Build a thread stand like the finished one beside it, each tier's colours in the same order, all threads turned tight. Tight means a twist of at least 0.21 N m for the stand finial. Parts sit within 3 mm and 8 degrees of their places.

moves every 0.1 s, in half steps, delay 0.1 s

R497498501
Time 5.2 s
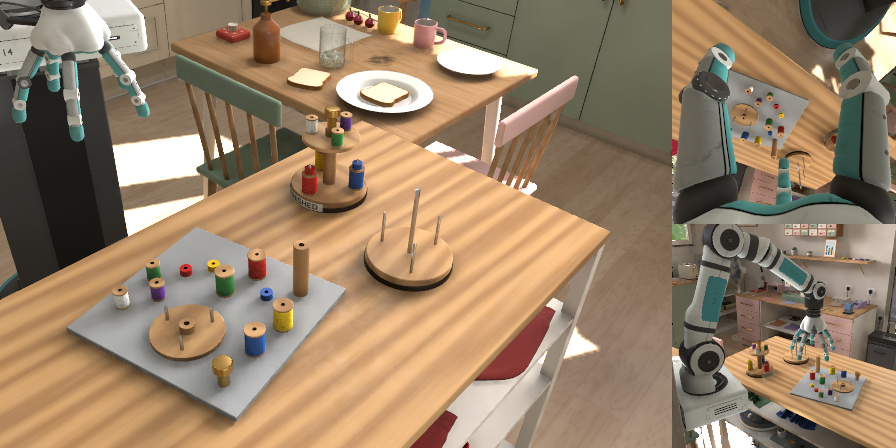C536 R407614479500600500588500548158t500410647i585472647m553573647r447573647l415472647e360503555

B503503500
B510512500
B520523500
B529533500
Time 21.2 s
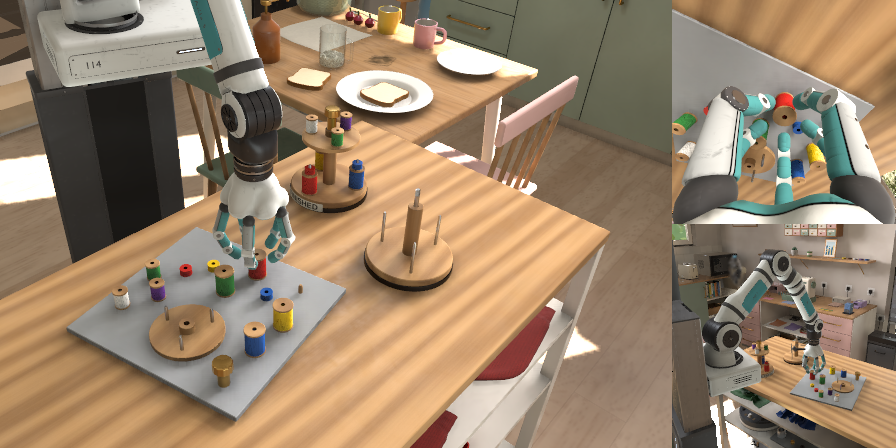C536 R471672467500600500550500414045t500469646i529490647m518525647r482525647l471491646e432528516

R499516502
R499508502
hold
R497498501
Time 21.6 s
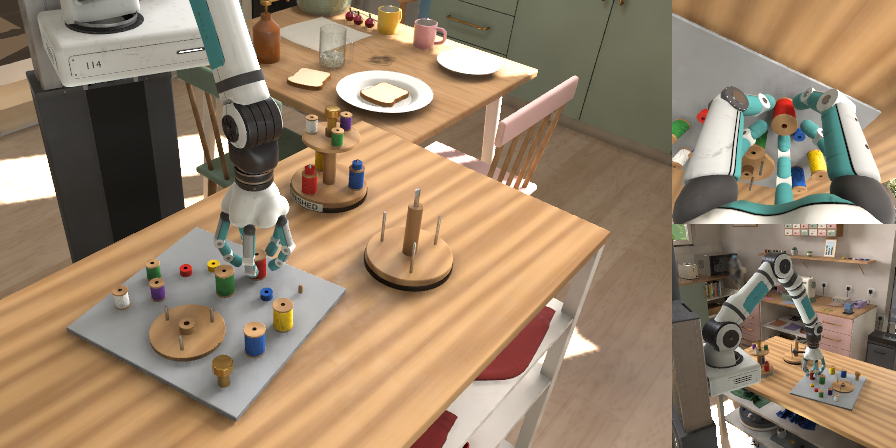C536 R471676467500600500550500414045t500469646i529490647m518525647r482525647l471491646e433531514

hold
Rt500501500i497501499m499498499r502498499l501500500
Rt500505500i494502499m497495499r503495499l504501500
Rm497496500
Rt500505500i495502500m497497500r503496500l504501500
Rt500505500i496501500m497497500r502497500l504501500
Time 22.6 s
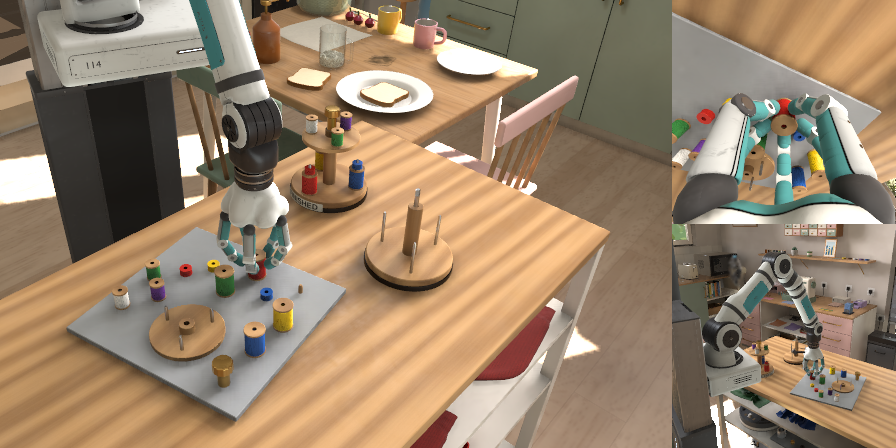C536 R471676467500600500550500414029t500478647i521493647m513519647r486519647l478493647e433531514

Rt500501499i499501499m499499499r501499499l500500499
Rt500506498i493502497m496494497r504494497l505502497
Rt500510496i486504494m492489494r508489494l511504494
R497496501t500512494i483505491m490486491r510486491l515505492
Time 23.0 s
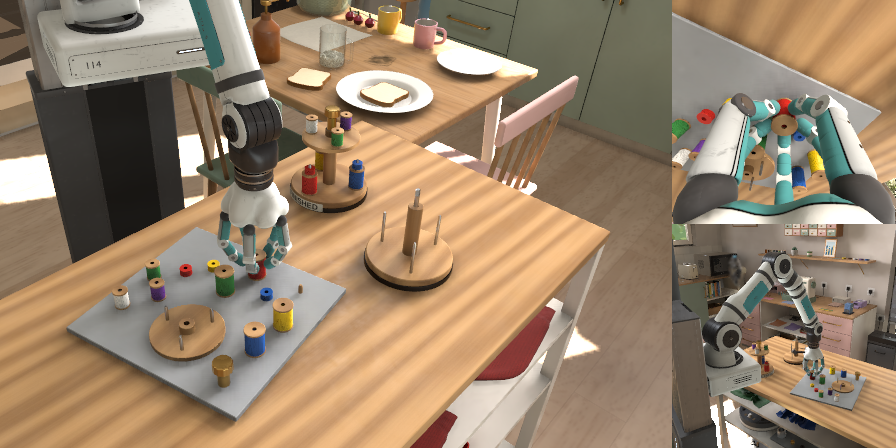C536 R471676467500600500550500414028t500479647i520493647m513518647r487518647l479493646e433531514

R499480502r510487492
R503462502500498500500i485505492
R516448508500494500500m491487492
R534440517500490500500
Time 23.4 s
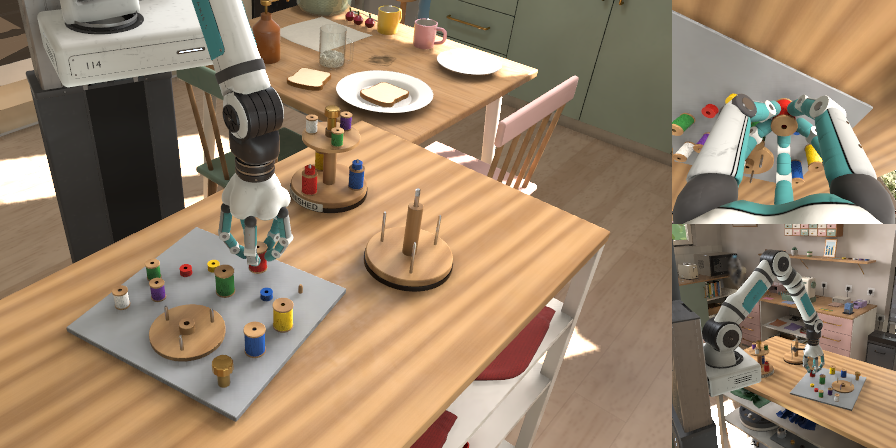C536 R472670468500600500551500414026t500479646i520494646m513517646r487518646l480494646e432528516

R557442526500484500500
R574450532500478500500
R584462536500476500500
R587466538500476500500
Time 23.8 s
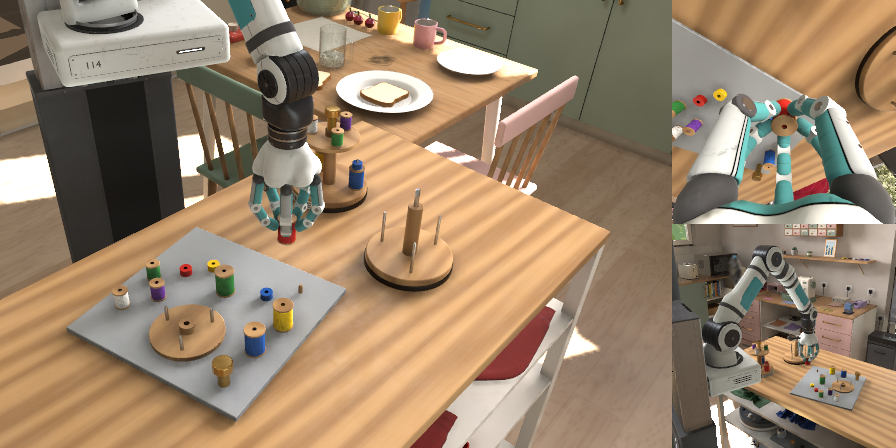C536 R486659473500600500562500422026t500479646i520494646m513517646r487518646l480494646e434524523

R588470540500476500500
R589470539501476498500
R587470538501476498500
R583472537501476498500
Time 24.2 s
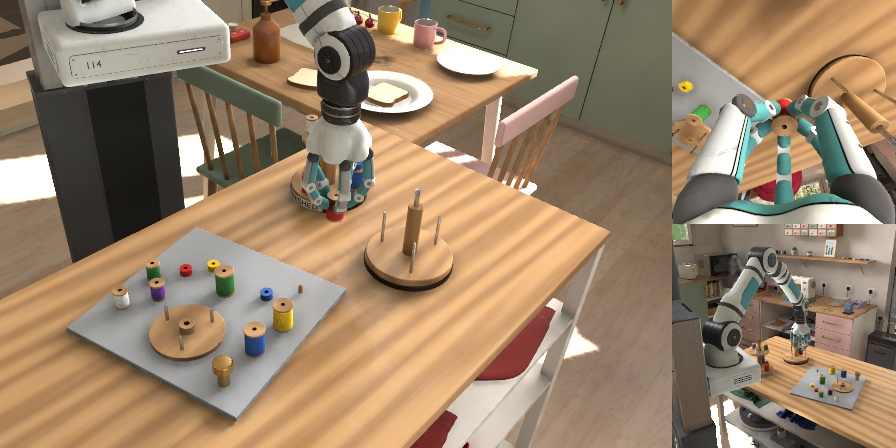C536 R506653482500600500575500434026t500479646i520494646m513517646r487518646l480494646e441526529

R575478535500480500500
R566486529500484500500
R550500522501488498500i484504492m490488493l513504494
R533516516
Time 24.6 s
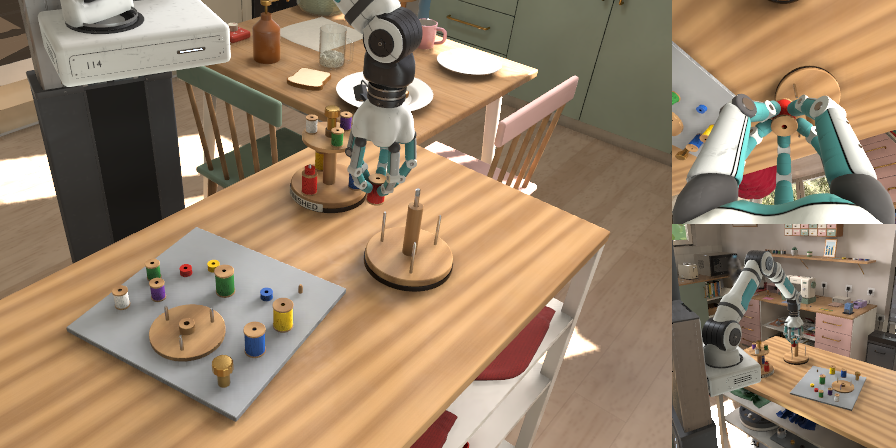C536 R522649489499600500584500446026t500479646i520494646m513517646r487518646l480494646e448530532

R515524509
R505522503
R499512502
R497502501498498499500
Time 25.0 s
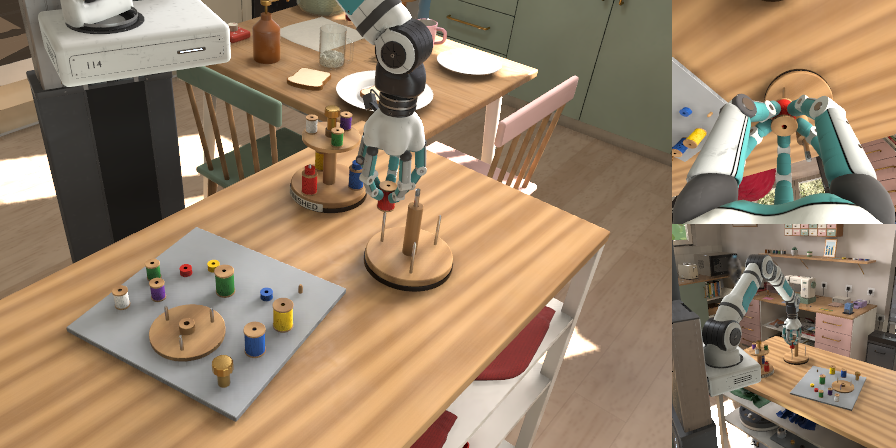C536 R526654490500600500585500447027t500479646i519494647m512517647r487518646l480494646e452534532

hold
hold
R497502501
R496506502
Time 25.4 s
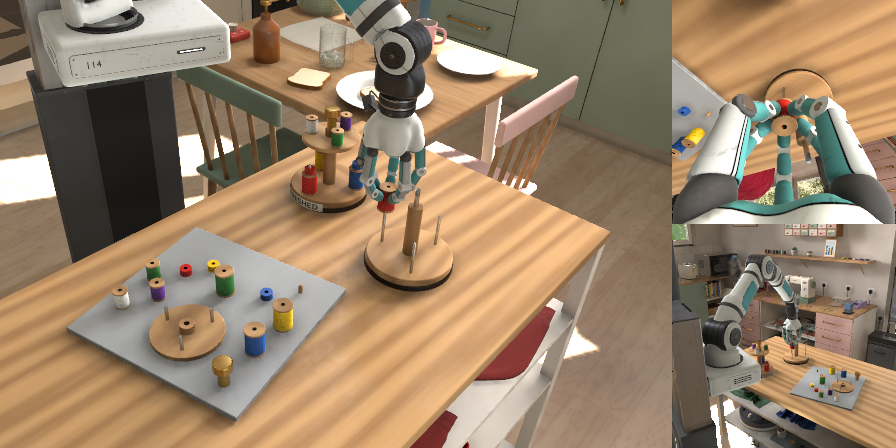C536 R526655490500600499585500448027t500479646i519494647m512517647r487518646l480494646e452534532

R496512502
R497514501
R497512501m490487491r511488492l513505493
R497508501
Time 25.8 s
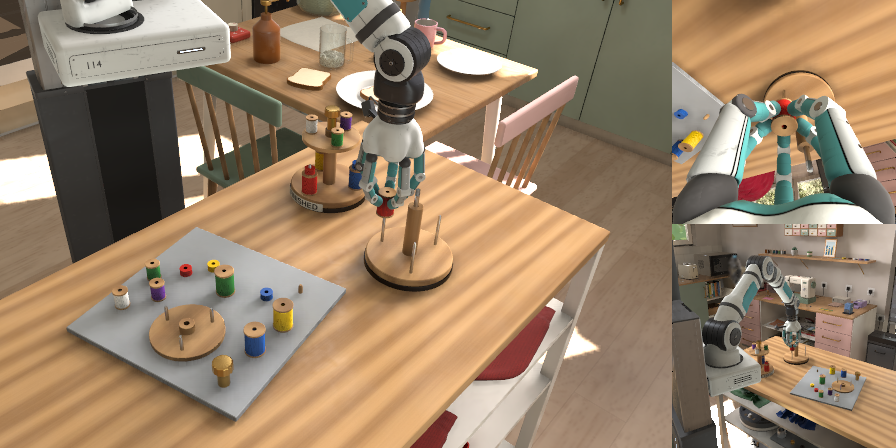C536 R526658490500600500585500448027t500479646i519494647m512517647r487518646l480494646e453536532

R497504501
hold
hold
hold
R497514501
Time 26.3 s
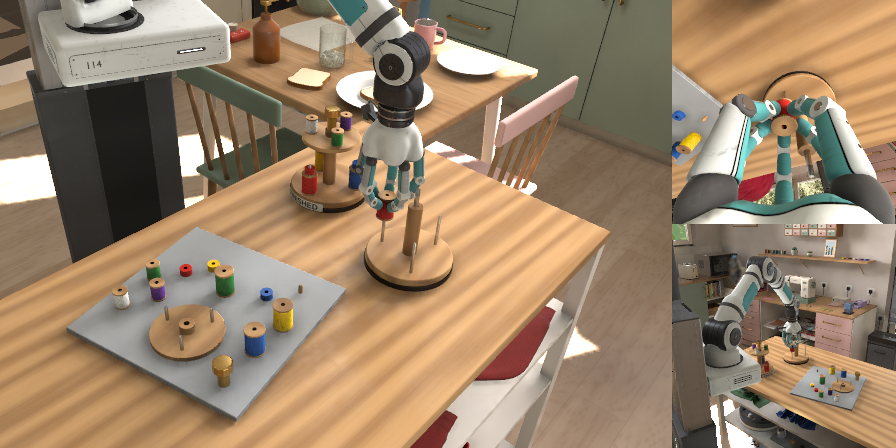C536 R526659490500600500585500448026t500479646i519494647m512517646r487518646l480494646e453536531

R497534501
R497548501
R499552502
R496542502
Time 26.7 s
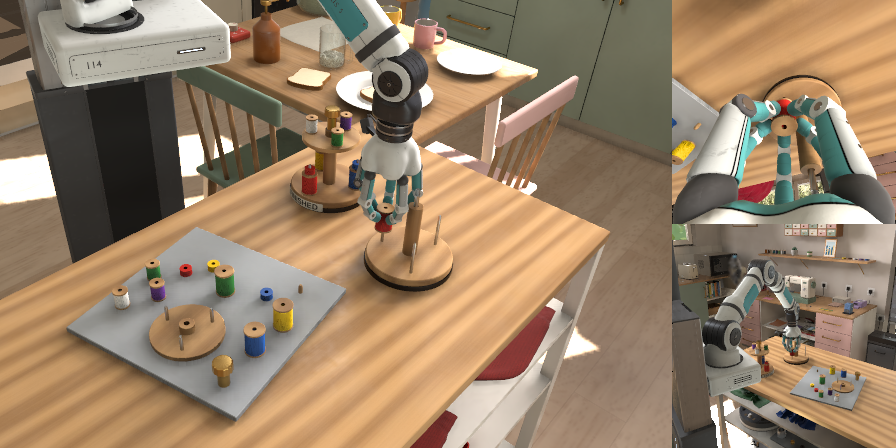C536 R526667490500600500585500448026t500479646i519494647m512517646r487518646l480494646e455540530

R496528502
R496514502
hold
hold
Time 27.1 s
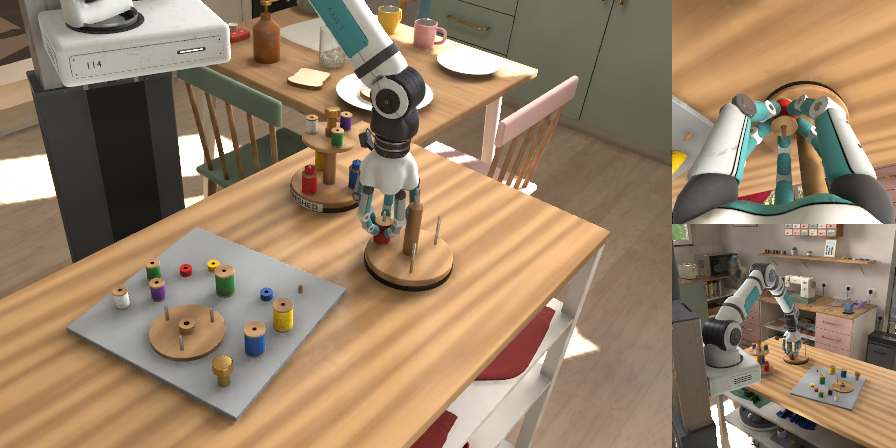C536 R526673490500600500585500448026t500479646i519494646m512517646r487518646l480494646e457544529

Rt500509496i488503494m492491494r508491494l510503495
Rt500503498i496501498m497497498r503497498l503501498
Rt500499500i501500500m501500500r500501500l499500500
hold
Rt500499500m500501500r500501500
Rt500499500i501500500m500501500l499500500
R497496501t500497500i503499500m501502500r498502500l497499500
R497492501t500493500i508497500m504506500r496505500l493497500
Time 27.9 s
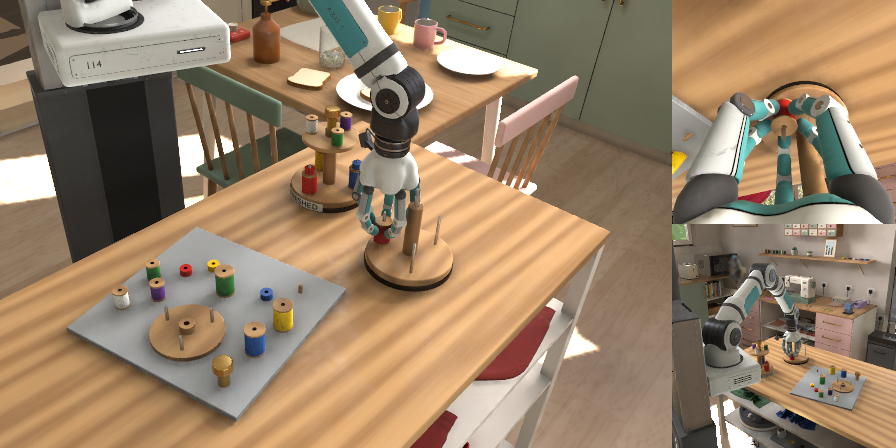C536 R526673491500600499585500448031t500477647i521493647m514519647r486520647l478493646e458544529

R497478501t500493500r495506500l493497500
R497462501r497504500l496498500
R497442498r499501500
R493426493
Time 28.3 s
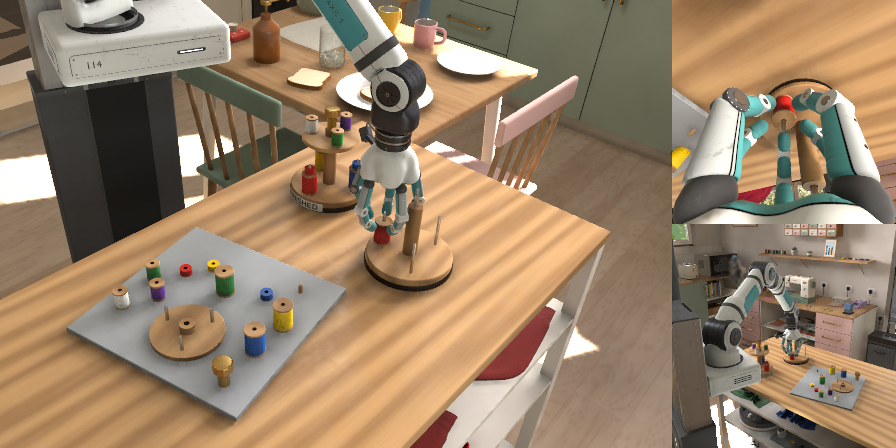C536 R526669490500600499585500448044t500470647i528491647m517524647r482525647l472491646e456541530

R484420483
R473426471500498500500
R460440454502496501500
R451454439502496501500
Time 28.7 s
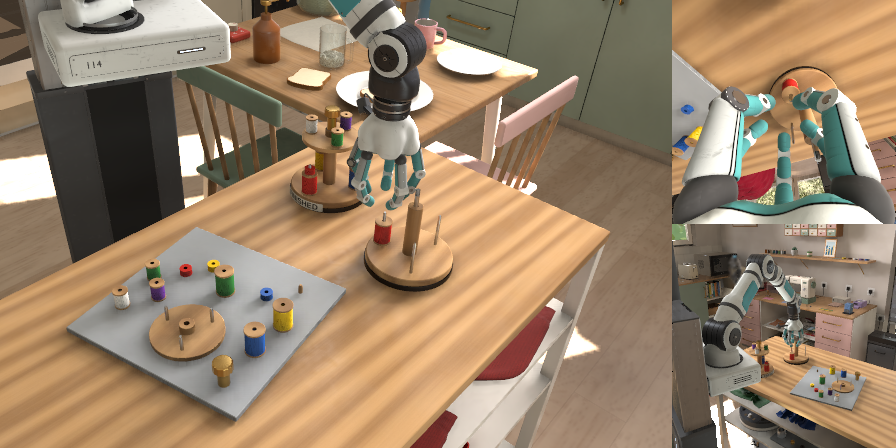C536 R523653487500600499585499448045t500470647i529490647m518525647r482525647l471491646e450533531

R444472427500496500500
R437488423500496500500
R435500419500494500500
R433506418
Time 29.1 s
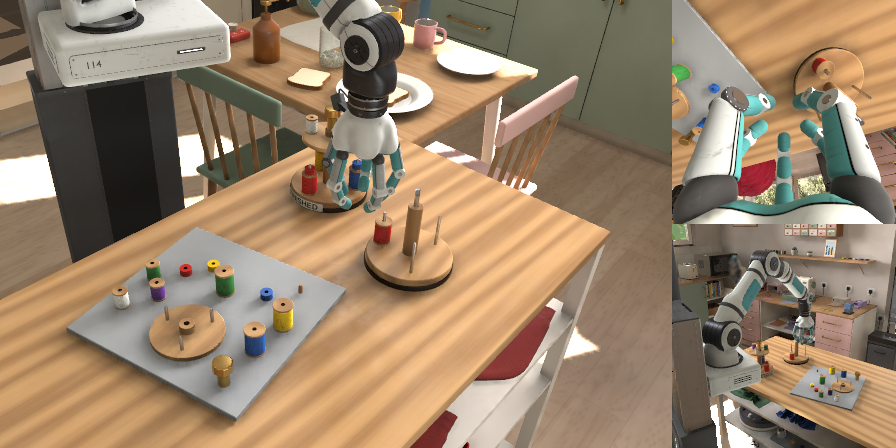C536 R511647472500600500587500451045t500470647i529490647m518525647r482525647l471491646e443530525

R435514419498496499500
R436518420498494499500
R436522420499494502500
R436524420499496502500
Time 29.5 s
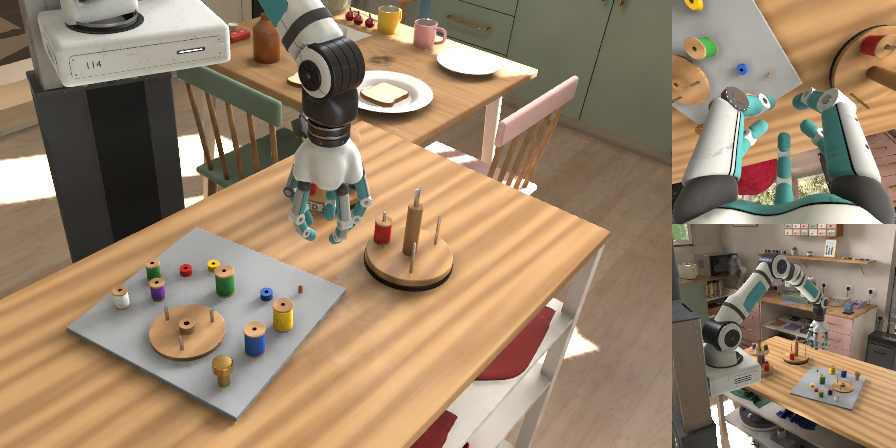C536 R498650454501600500589499455045t500470647i529490647m518525647r482525647l471491646e438532517

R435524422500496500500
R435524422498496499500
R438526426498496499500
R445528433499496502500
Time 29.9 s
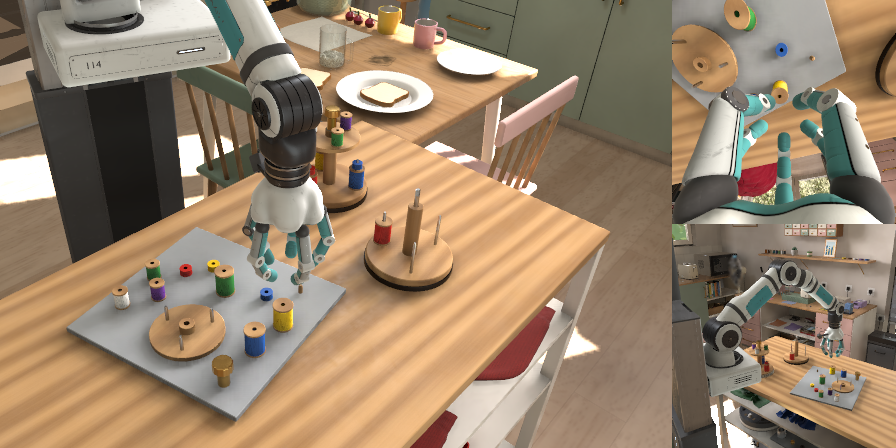C536 R484655436500600500591500458045t500470647i529490647m518525647r482525647l471491646e433539507

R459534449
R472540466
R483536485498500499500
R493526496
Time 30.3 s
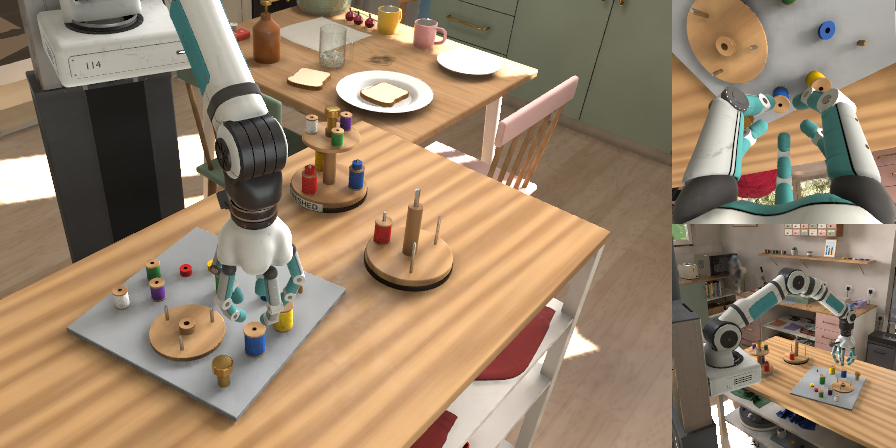C536 R475663425500600500591501459045t500470647i529490647m518525647r482525647l471491646e431547499

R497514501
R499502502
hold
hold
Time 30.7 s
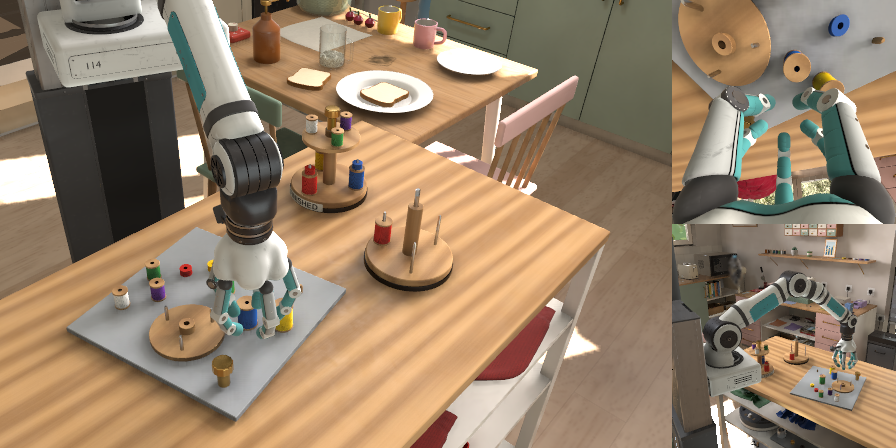C536 R474667424500600500591500459045t500470647i529490647m518525647r482525647l471491646e431549498

R492494516500492500500
R490490531500482500500
R486488541500472500500
R485492547500466500500
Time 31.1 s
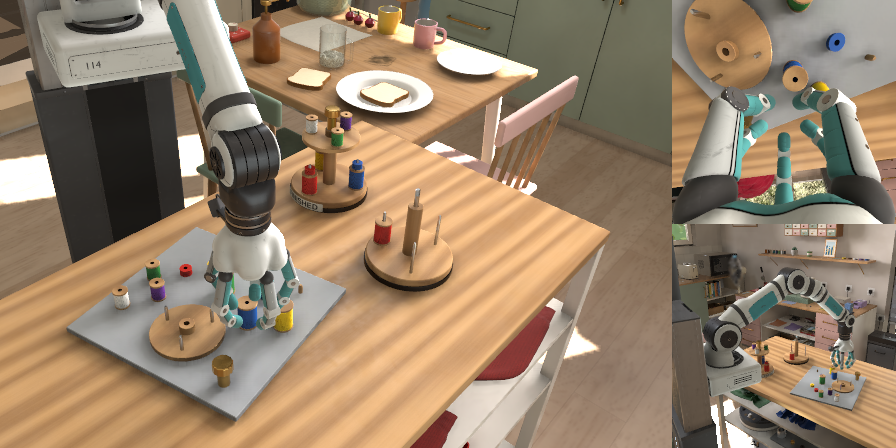C536 R473666428500600500595500468045t500470647i529490647m518525647r482525647l471491646e430546500

R484500544500464500500
R487512539500466500500
R490528527500476500500
R494540513500486500500
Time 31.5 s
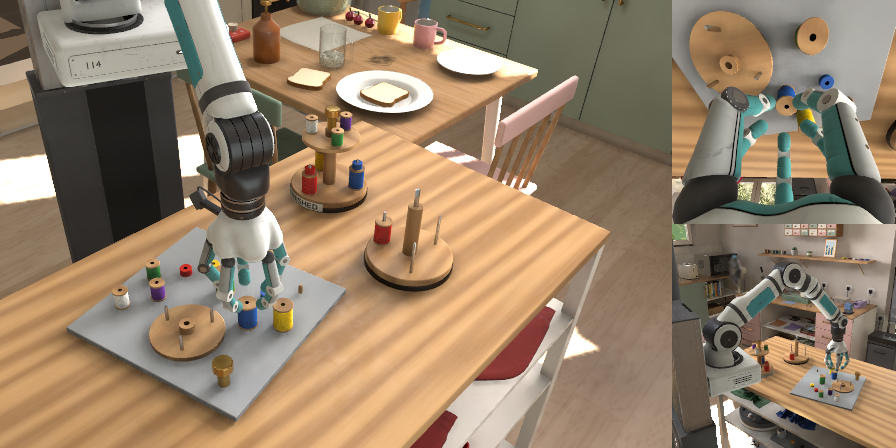C536 R471668437500600499600500493045t500470647i529490647m518525647r482525647l471491646e429539504

R497538505
R497530501
R497514501
hold
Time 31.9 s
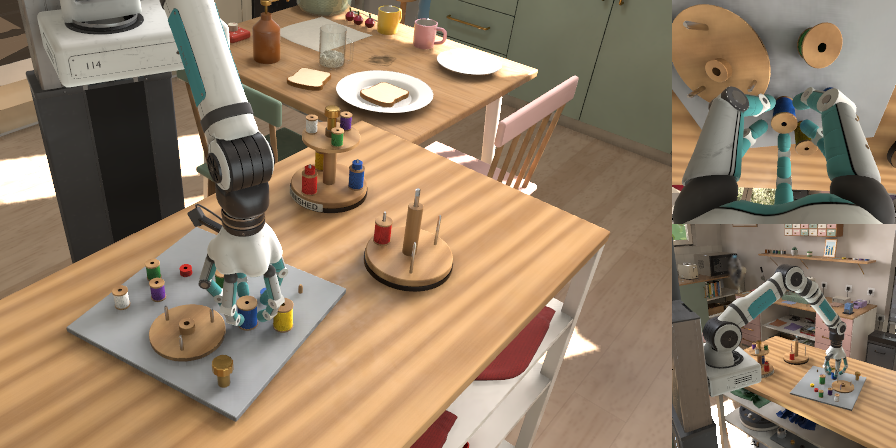C536 R470676438500600500600500497045t500470647i529490647m518525647r482525647l471491646e431543502

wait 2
Rt500502500i498501500m499498500r501499500l501500500
Rt500505500i495502500m497495500r503496500l504501500
Rt500505500i495502500
Rt500505500i494502500m497495500r503496500l504502501
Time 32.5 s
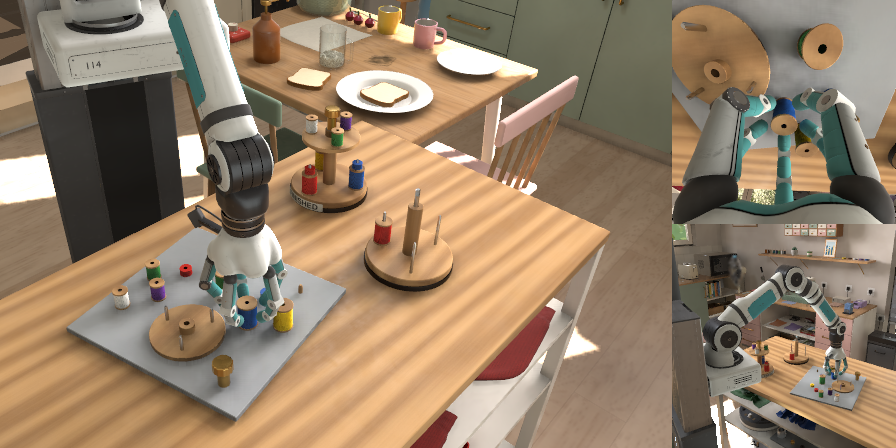C536 R470676438500600499600500497041t500472647i528491647m517523647r483524647l472491646e431543502

Rt500505500i494502499m496495499r503496500l504502500
Rt500505500i494502500m496495500r503496500l504502500
Rt500505500i495502500m497496500r503496500l505502500
Rt500501500i499500500m499499500r501499500l501500500
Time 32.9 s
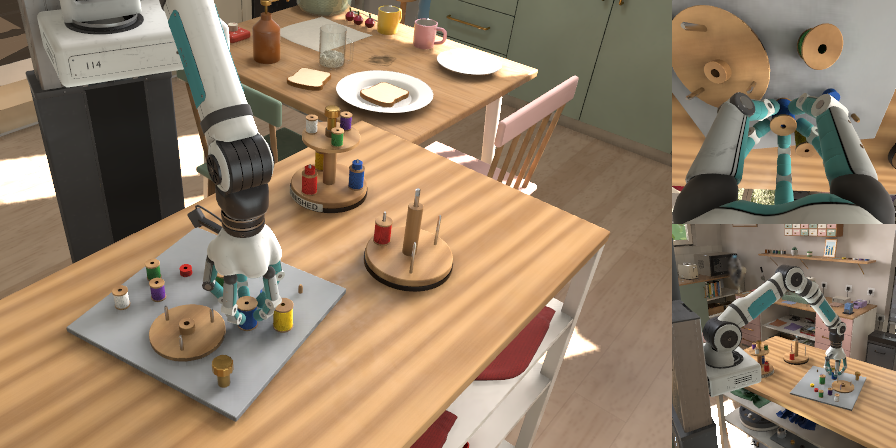C536 R470676438500600499600500497029t500478647i521493647m513518647r486519647l477493647e431543502

Rt500504497i494502496m496494496r504494496l507502496
Rt500508495i488504493m492489493r507489493l512504493
R497496501t500511494i485505491m490486491r509487492l515505492
R497478501m491487492
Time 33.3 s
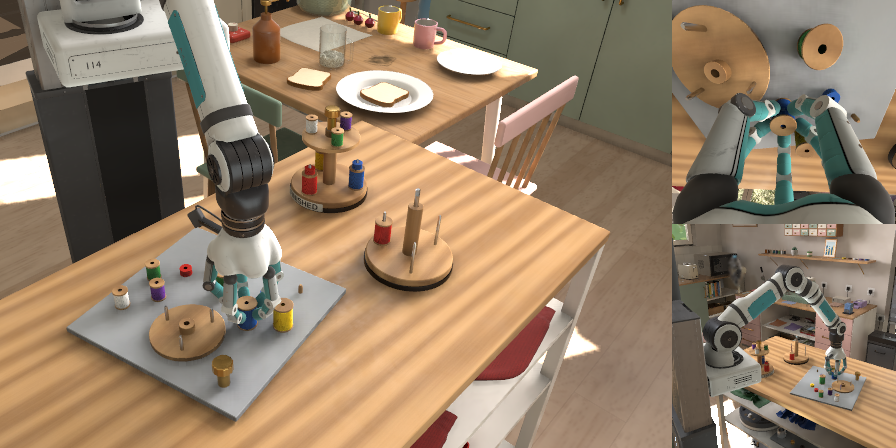C536 R470676438500600500600500497026t500479646i520494646m512517647r487518646l479493646e431543502

R501458503
R510438506500498500500
R523426512500496500500
R546428521502492501500
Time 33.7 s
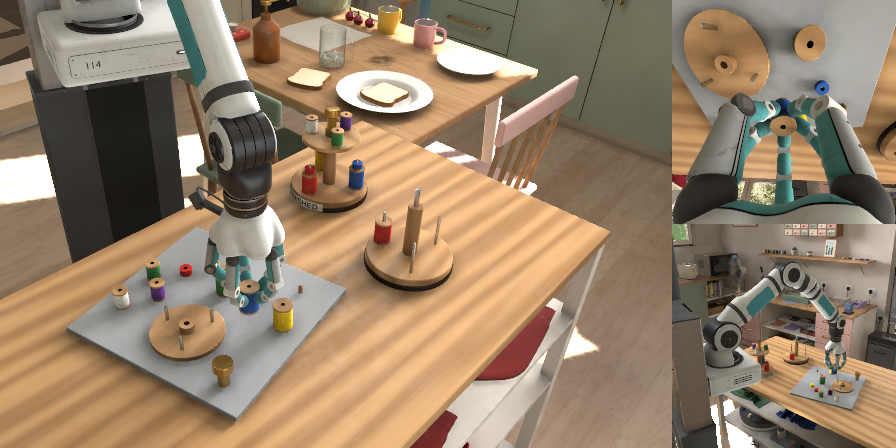C536 R472666439500600499600500498026t500479646i519494646m512516647r487518646l479493646e430538505

R565436531503488499500
R582450539501486498500
R589464543500486500500
R592474545500488500500
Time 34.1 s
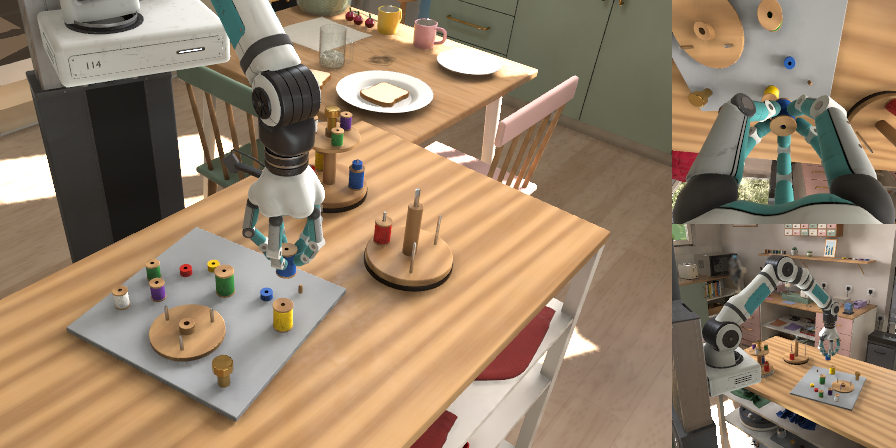C536 R488653446500600500600500507026t500479646i519494646m512516647r487518646l479493646e433534511

R595482545500488500500
R595484545501486498500
R594488546501486498500
R594486546501488498500
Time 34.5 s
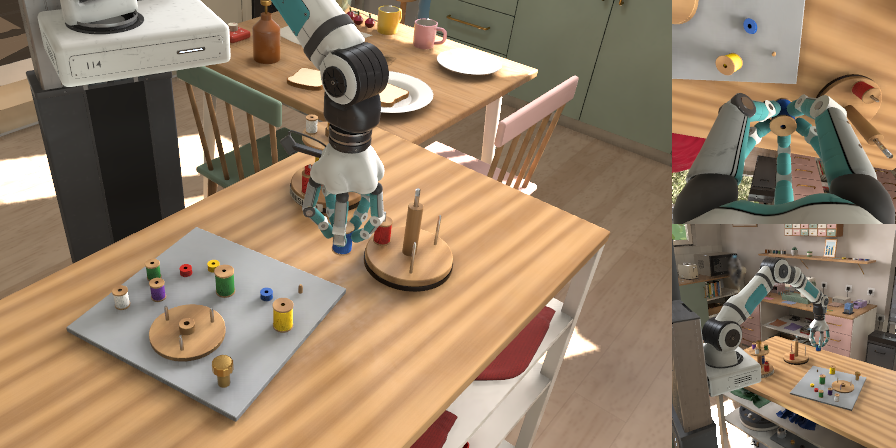C536 R509650456500600500599500517026t500479646i519494646m512516647r487518646l479493646e442537516

R592488545500488500500
R585490541498488499500
R578496537499490497500
R559508530501494498500
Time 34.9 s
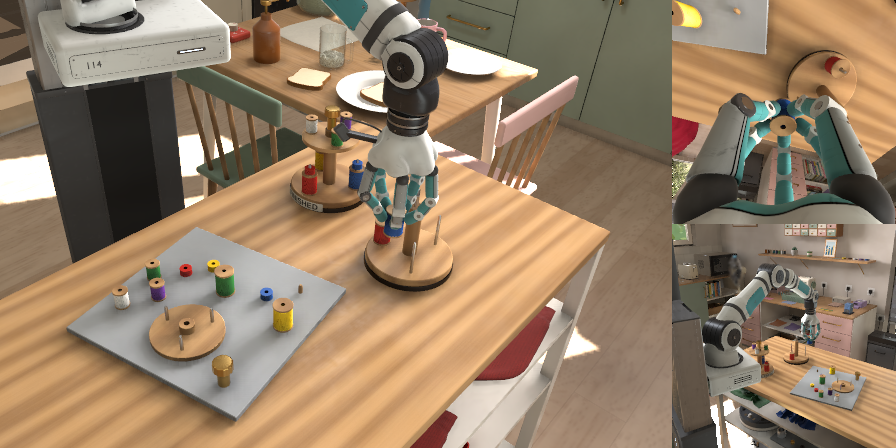C536 R529648465500600500597501525026t500479646i519494646m512516647r487517646l479493646e452544521

R541522521501496498500
R520528510
R504526505
R499512502
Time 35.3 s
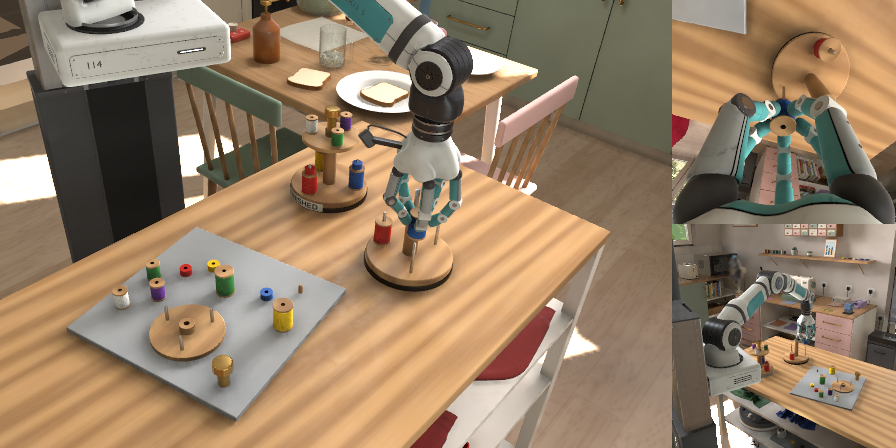C536 R537653469500600500596500528026t500479646i519494646m512516647r487517646l479493646e458552522

R497502501i486504493m492487491l513506493
hold
hold
R496502502
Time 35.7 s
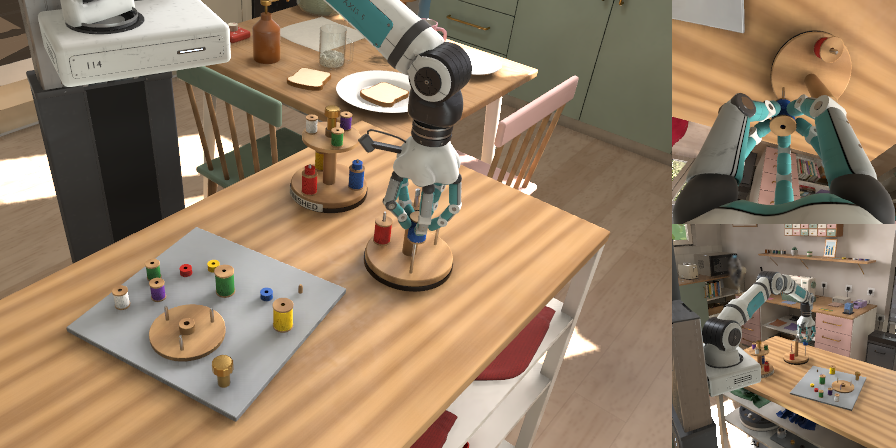C536 R537654469500600500596500528026t500479646i519493646m512516646r488517646l479493646e458553522

R494508501
R494512501
R497514501
R497512501
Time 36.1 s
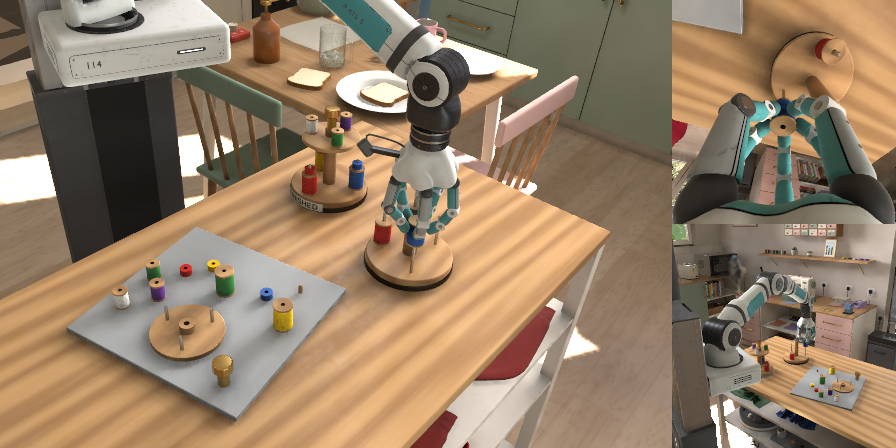C536 R537657469500600500596500528026t500479646i519493646m512516646r488518646l479493646e458553521

R497508501
hold
hold
hold
R496516502
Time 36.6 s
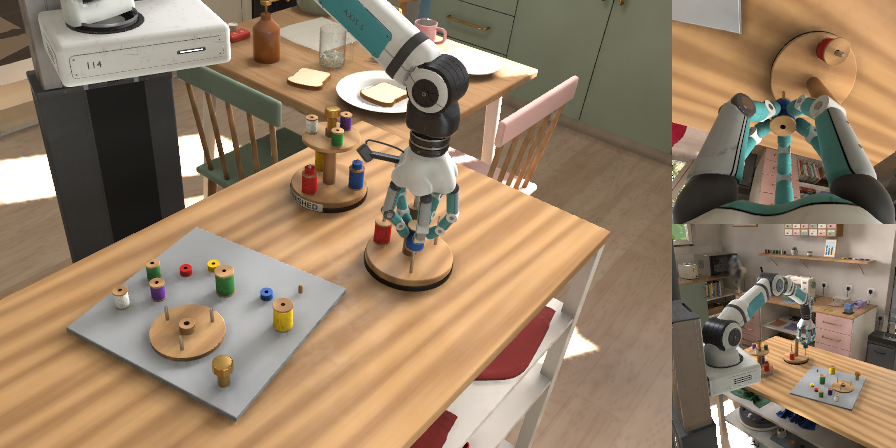C536 R537659469500600500596500528026t500479646i519493646m512516646r488518646l479493646e459555521

R496534502
R499550502
R497552501
R496542502
